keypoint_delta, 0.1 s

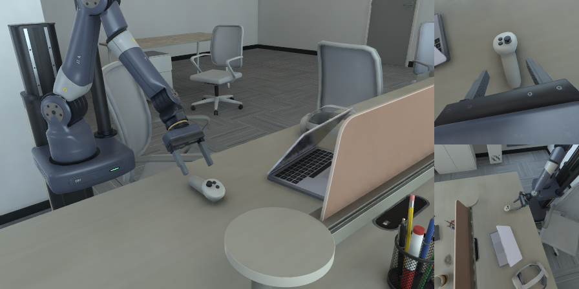R -74 448 890, 41 74 -53, -79 0 -62, 76. Camera 1268, -1 39 92, 100 4 0

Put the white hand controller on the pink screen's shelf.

R506521486
